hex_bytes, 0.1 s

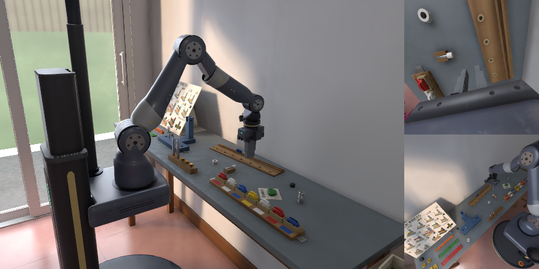R 207 493 1195, 0 100 -1, 79 0 61, 18. Base. Camera 570, 1 32 95, 100 -2 0

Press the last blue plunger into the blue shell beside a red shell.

9258B580B800800800D5E800800800
